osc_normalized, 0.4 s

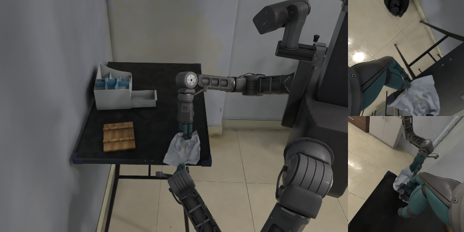R 476 -113 841, -2 -7 -100, -25 97 -6, 50, tips 15 15 124, 24 79 125, 6 80 126, -10 40 66. L 450 56 790, 26 -96 -10, 2 -10 99, 0, tips 16 -43 125, 22 -54 127, 4 -44 123, -12 -47 122. Base. Camera 175 897 1737, 27 -74 -61, -94 -35 2

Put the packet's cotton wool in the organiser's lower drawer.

[-0.005, 0.024, -0.066, 0.000, 0.000, 0.000, -0.04, 0.000, 0.000, 0.000, 0.000, 0.000, 0.000, 0.007, -0.001, -0.006, 0.000, 0.000, 0.000, 0.000, 0.000, 0.000, 0.000, 0.000, 0.000, 1.00, 0.000, 0.000, 0.000, 0.000, 0.000, 0.000, 0.000, 0.000, 0.000, 0.000, 0.000, 0.000, 0.000, 0.000, 0.000]
